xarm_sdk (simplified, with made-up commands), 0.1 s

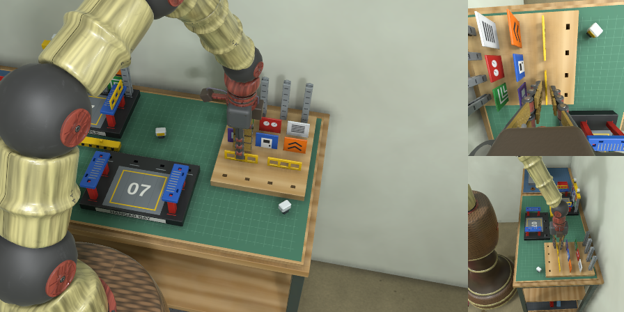R 591 -218 80, 3 0 -100, -100 4 -3, 18. Base. Camera -283 -338 1094, 64 10 -76, 16 -99 1
arm.set_servo_cartesian([590.7, -217.9, 80.2, -178.1, 0.0, -92.1])
arm.set_gripper_position(116)
base.move(0.0, 0.0, 0.0)

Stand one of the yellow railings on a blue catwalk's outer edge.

arm.set_servo_cartesian([591.4, -218.3, 62.2, -178.0, 0.0, -92.1])
base.move(0.1, 0.0, 0.0)
